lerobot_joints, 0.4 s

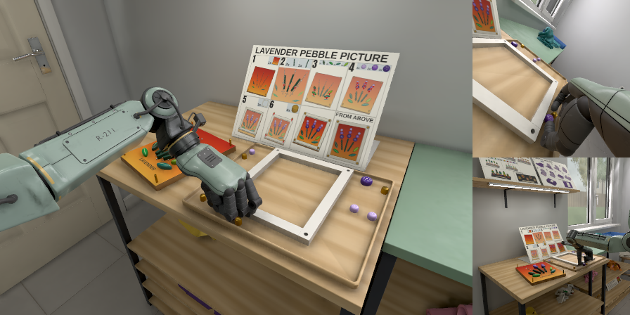R joints 7 -3 97 -44 -95 89, 430 -197 17, -2 -12 -99, -18 -98 12, 14, tips 22 33 129, 23 79 131, 8 53 89, -13 48 79. Torso joints 716. Base. Camera 50 -395 416, 77 37 -52, 40 -91 -6
{"j1.pos": 7.3, "j2.pos": -3.0, "j3.pos": 97.3, "j4.pos": -44.2, "j5.pos": -94.8, "j6.pos": 89.3, "grip.pos": 12, "thumb_x.pos": 21.7, "thumb_y.pos": 33.1, "thumb_z.pos": 129.3, "index_x.pos": 23.5, "index_y.pos": 79.2, "index_z.pos": 131.0, "middle_x.pos": 8.1, "middle_y.pos": 52.7, "middle_z.pos": 89.1, "ring_x.pos": -13.5, "ring_y.pos": 48.3, "ring_z.pos": 79.2, "t1.pos": 716.4, "forward.pos": 0.0, "left.pos": 0.0, "turn_left.pos": 0.0}

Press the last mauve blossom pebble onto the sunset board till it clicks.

{"j1.pos": 7.5, "j2.pos": -3.0, "j3.pos": 95.5, "j4.pos": -44.1, "j5.pos": -93.5, "j6.pos": 90.4, "grip.pos": 12, "thumb_x.pos": 21.8, "thumb_y.pos": 32.5, "thumb_z.pos": 129.3, "index_x.pos": 23.5, "index_y.pos": 79.3, "index_z.pos": 131.1, "middle_x.pos": 8.2, "middle_y.pos": 52.8, "middle_z.pos": 89.0, "ring_x.pos": -13.5, "ring_y.pos": 48.3, "ring_z.pos": 78.9, "t1.pos": 716.4, "forward.pos": 0.0, "left.pos": 0.0, "turn_left.pos": 0.0}
